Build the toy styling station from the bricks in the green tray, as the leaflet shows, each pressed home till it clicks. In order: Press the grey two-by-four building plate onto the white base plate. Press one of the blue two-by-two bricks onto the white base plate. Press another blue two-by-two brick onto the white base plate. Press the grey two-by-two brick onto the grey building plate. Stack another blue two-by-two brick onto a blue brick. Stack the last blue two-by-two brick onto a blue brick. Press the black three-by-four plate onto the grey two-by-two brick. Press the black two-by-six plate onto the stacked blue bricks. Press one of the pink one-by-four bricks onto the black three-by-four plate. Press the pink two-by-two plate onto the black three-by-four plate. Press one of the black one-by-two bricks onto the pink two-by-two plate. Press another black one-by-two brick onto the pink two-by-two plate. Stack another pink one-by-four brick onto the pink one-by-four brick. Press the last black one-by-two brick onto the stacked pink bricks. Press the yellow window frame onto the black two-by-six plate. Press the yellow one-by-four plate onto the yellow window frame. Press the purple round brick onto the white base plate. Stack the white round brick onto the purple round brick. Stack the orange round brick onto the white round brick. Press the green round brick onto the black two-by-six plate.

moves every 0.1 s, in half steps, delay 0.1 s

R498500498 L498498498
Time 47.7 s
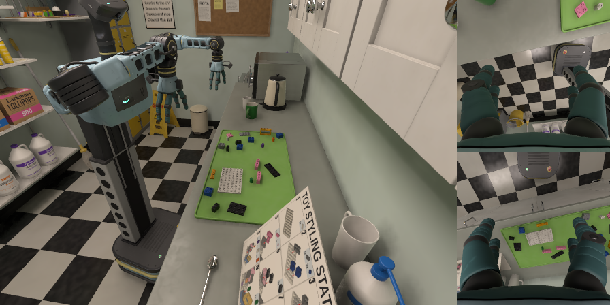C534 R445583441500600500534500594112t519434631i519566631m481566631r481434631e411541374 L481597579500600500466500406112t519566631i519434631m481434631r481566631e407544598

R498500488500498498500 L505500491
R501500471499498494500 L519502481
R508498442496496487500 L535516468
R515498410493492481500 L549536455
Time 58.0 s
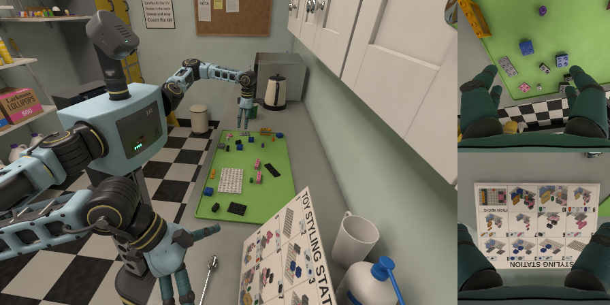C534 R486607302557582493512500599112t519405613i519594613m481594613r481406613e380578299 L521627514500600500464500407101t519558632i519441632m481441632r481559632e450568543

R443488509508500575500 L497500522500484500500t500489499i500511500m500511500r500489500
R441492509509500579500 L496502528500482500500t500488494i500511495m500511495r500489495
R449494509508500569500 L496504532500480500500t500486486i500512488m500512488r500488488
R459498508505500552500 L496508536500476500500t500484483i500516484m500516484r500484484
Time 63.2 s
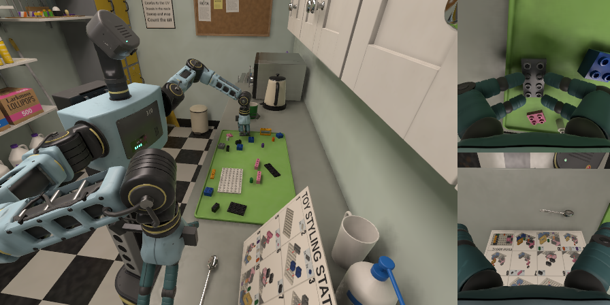C534 R472605304500600500512500599112t519405613i519594613m481594613r481406613e399574299 L519656533500600500509500400021t519519608i519482607m481482607r481518607e450568543

L476454392500506500500t500500501i500499502m500499502r500501502e490494501
L479474409500506500500t500497502i500503502m500503502r500497502e496502502
L485492445t500497502m500503502
L495498482t500499500i500501500m500501500r500499500
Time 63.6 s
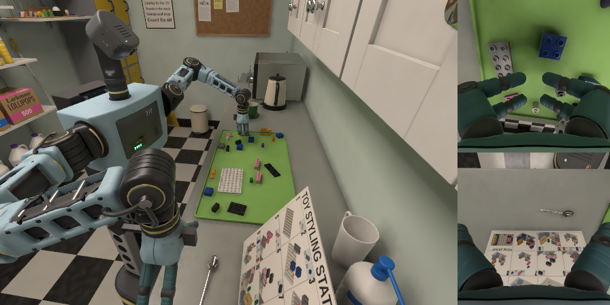C534 R472605304500600500512500599112t519405613i519594613m481594613r481406613e399574299 L516650519500600501506501400018t519517609i519483609m481483609r481516609e449567543

Lt500499500i500501500m500501500r500499500
Lt500498499i500502499m500502499r500498499
Lt500496499i500505498m500505498r500495498
Lt500503500i500497500m500497500r500503500
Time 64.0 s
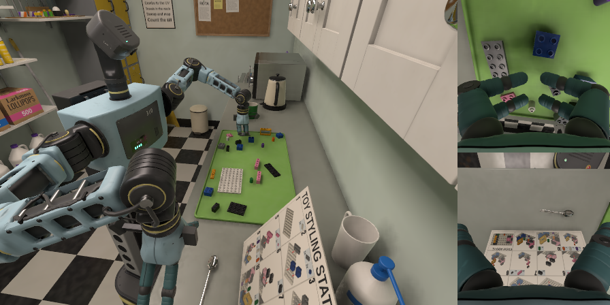C534 R472605304500600500512500599112t519405613i519594613m481594613r481406613e399574299 L516650518500600501506501400013t519515609i519485608m481485608r481514608e449568543

L499498510t500511501i500489501m500489501r500511501
L502498526500498500500t500511501
L507500552500496500500
L512500575
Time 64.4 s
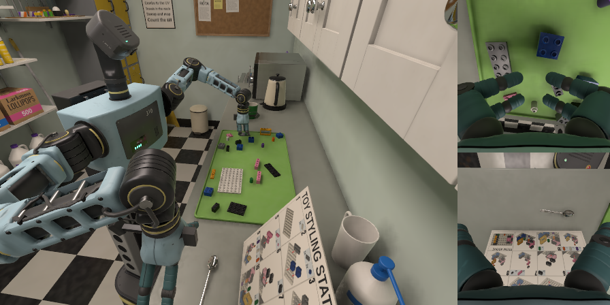C534 R472605304500600500512500599112t519405613i519594613m481594613r481406613e399574299 L517650521500600500507500400031t519524609i519477609m481477609r481523609e449567543

L513502579500496500500
L512504565
L506506540500496498500
L501504520
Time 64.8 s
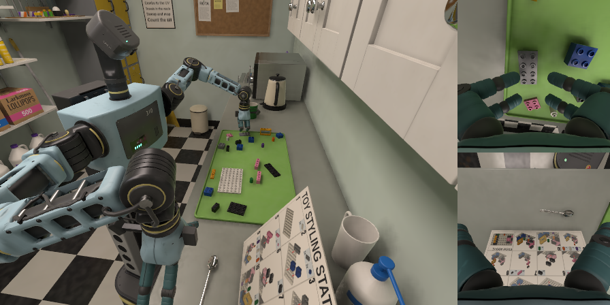C534 R472605304500600500512500599112t519405613i519594613m481594613r481406613e399574299 L519651532500600500509500400033t519525609i519475609m481475609r481524609e448567543

hold
hold
hold
L498508500500502500500
L500518498
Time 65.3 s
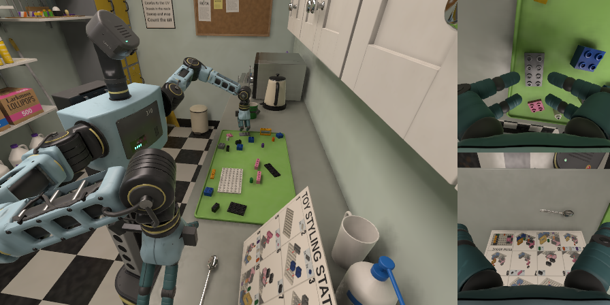C534 R472605304500600500512500599112t519405613i519594613m481594613r481406613e399574299 L519651534500600500510500400034t519525609i519475609m481475609r481525609e448567543

L500532498
L500538498
L498536500
L496530500
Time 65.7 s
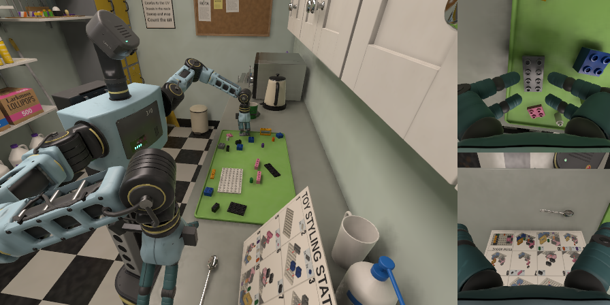C534 R472605304500600500512500599112t519405613i519594613m481594613r481406613e399574299 L519656534500600500509500400034t519525609i519475609m481475609r481525609e450569543

L496518500500500500500
hold
L498500500
hold
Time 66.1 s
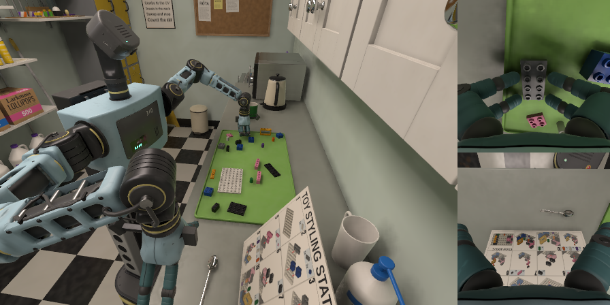C534 R472605304500600500512500599112t519405613i519594613m481594613r481406613e399574299 L519660534500600500509500400034t519525609i519475609m481475609r481525609e452570543

hold
Lt500489500i500511500m500511500r500489500
Lt500498499i500503499m500503499r500497499
Lt500497500i500504500m500504500r500496500
Lt500499499i500501499m500501499r500499499
Lt500496499i500504498m500504498r500496498
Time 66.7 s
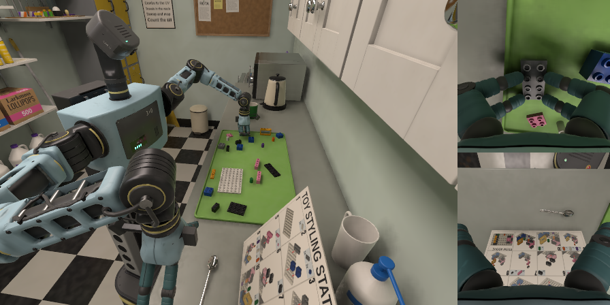C534 R472605304500600500512500599112t519405613i519594613m481594613r481406613e399574299 L519660534500600500509500400023t519519609i519480609m481480609r481519609e451570543

Li500505498m500505498r500495498
hold
Lt500498499
Lt500497499i500504498m500504498r500496498
L498502500i500505498m500505498
Lt500496498i500505497m500505497r500495497
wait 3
L498492498
L498476496
L493458476
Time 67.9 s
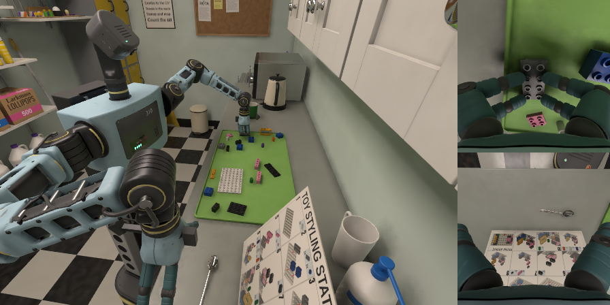C534 R472605304500600500512500599112t519405613i519594613m481594613r481406613e399574299 L519659534500600500509500400020t519518608i519482608m481481608r481518608e451570543

L485448441500504500500
L476452400500506500500
L470464366500508500500e502504500
L467480346500510500500
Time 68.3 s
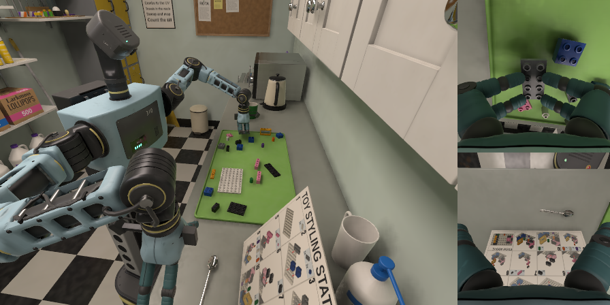C534 R472605304500600500512500599112t519405613i519594613m481594613r481406613e399574299 L516651520500600500506500400020t519518608i519482608m481482608r481518608e449567543

L465490338500510500500
L464496336498510502500
L462498335498510502500
L462500335498510500500
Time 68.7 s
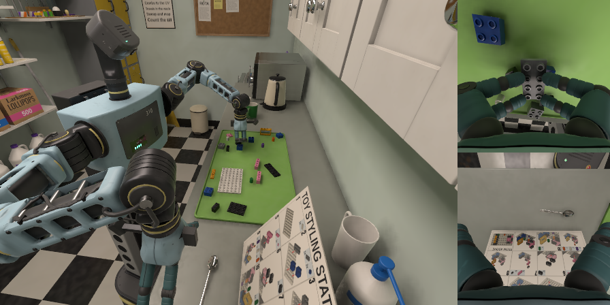C534 R472605304500600500512500599112t519405613i519594613m481594613r481406613e399574299 L511650492500600501500501400020t519518608i519482608m481482608r481518608e456573542

L464500336498510500500
L464500336498510500500
L464500336498510500500
L465502344498510500500t500497499i500504499m500504499r500496499e602598406
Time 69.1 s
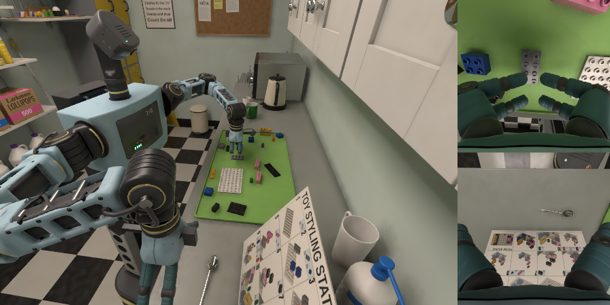C534 R472605304500600500512500599112t519405613i519594613m481594613r481406613e399574299 L506650468500600501495501400013t519515607i519485606m481485606r481514606e468584537

L468506358498508500500t500500502i500500503m500500503r500500503
L478504405500506500500i500499502m500499502r500501502
Li500498503m500498503r500502503
Li500500501m500500501r500500501
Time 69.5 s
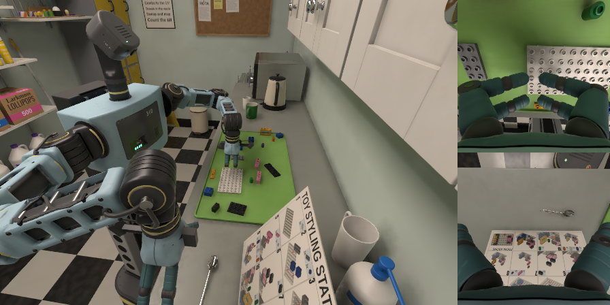C534 R472605304500600500512500599112t519405613i519594613m481594613r481406613e399574299 L501651446500600501491501400012t519514608i519486607m481486607r481513607e483599521

Li500500502m500500502r500500502
Li500500501r500500501
Lm500500501
Lt500503500i500497500m500497500r500503500
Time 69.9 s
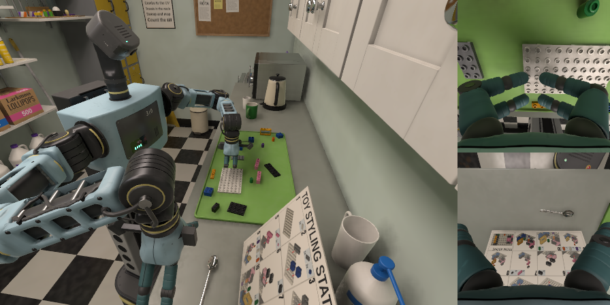C534 R472605304500600500512500599112t519405613i519594613m481594613r481406613e399574299 L501651446500600501490501400013t519514609i519486609m481486609r481514609e484600520

L501500512t500512503i500487502m500487502r500513502
L506498528t500512503
L513498557
L521498585
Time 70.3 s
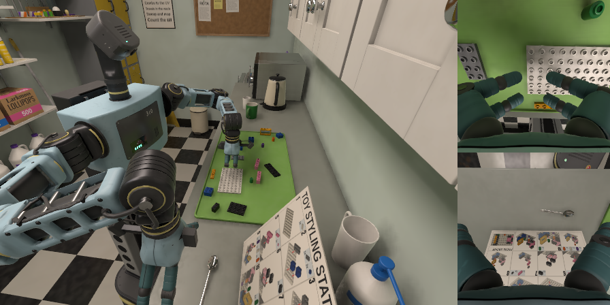C534 R472605304500600500512500599112t519405613i519594613m481594613r481406613e399574299 L502651449500600500490500400035t519526611i519475611m481475611r481525611e482598523

L528500606
L531500614
L528502600
L519504577
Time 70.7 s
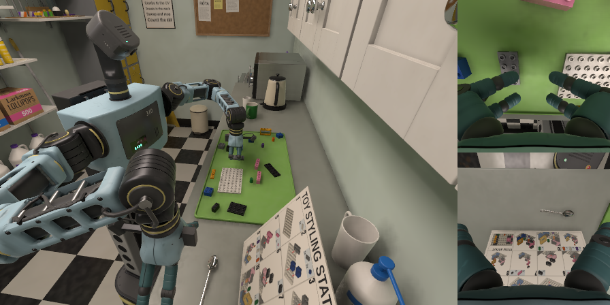C534 R472605304500600500512500599112t519405613i519594613m481594613r481406613e399574299 L507651467500600500490500400037t519527612i519473611m481473611r481526611e471588534

L511504547
hold
hold
hold
